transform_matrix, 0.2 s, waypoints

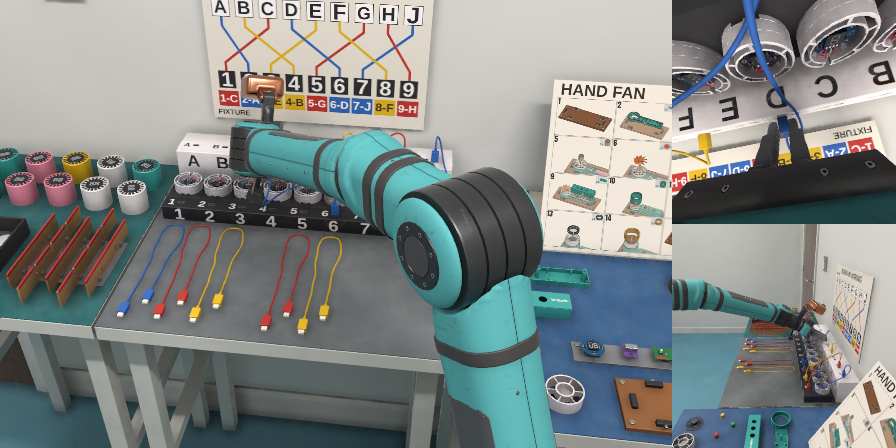R 996 -116 905, 70 -53 -48, 60 80 0, 14. Base. Camera -111 387 1607, 70 -39 -59, -49 -87 0
matrix: -0.377 0.604 0.702 0.996 0.290 0.797 -0.530 -0.116 -0.880 0.004 -0.476 0.905; gripper: 0.014
base: 0.000 0.000 0.000

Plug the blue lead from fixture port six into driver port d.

matrix: -0.382 0.602 0.701 0.996 0.287 0.798 -0.530 -0.116 -0.878 -0.001 -0.478 0.906; gripper: 0.024
